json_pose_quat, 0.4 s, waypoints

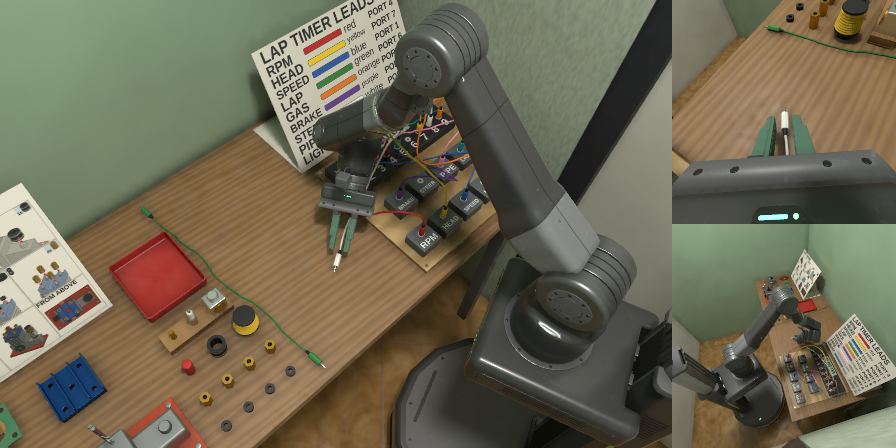R 498 -1 45, -16 70 -69, 97 23 0, 20. Base. Camera 235 557 1042, 24 -50 -83, -89 -45 1
{"arm": {"position": [0.498, -0.001, 0.045], "rotation": [0.308, -0.572, -0.720, -0.244], "gripper": 0.020}, "base": [0.000, 0.000, 0.000]}

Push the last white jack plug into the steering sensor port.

{"arm": {"position": [0.494, 0.010, 0.017], "rotation": [0.308, -0.575, -0.717, -0.245]}}
